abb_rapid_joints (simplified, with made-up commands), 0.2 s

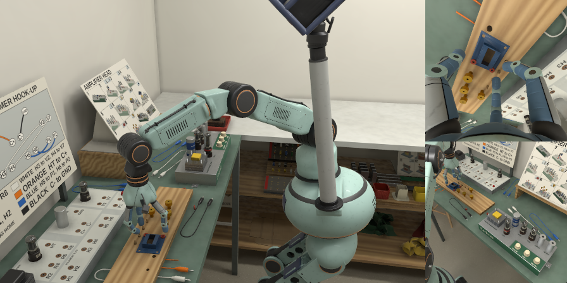R joints -51 50 52 -8 73 46, 404 509 943, 0 0 -100, 99 13 0, 58, tips 0 -67 148, 19 11 147, -18 11 147. Torso joints 241. Base. Camera -87 1375 1668, 27 -86 -42, -96 -29 -1
MoveAbsJ [-51.0,49.7,51.9,-7.7,72.6,45.7], v10, fine, tool0;
g_MoveTo 57.7;
Set_thumb [0.0,-67.3,147.9];
Set_index [18.9,10.8,147.0];
Set_middle [-18.4,11.0,146.9];
Set_torso [240.7];
Set_base [0.0,0.0,0.0];

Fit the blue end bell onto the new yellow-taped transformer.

MoveAbsJ [-50.7,50.9,53.4,-7.8,70.0,44.8], v150, fine, tool0;
g_MoveTo 55.1;
Set_thumb [0.0,-64.3,147.9];
Set_index [18.8,11.1,146.9];
Set_middle [-18.1,11.1,146.9];
Set_base [-0.1,-0.1,0.0];
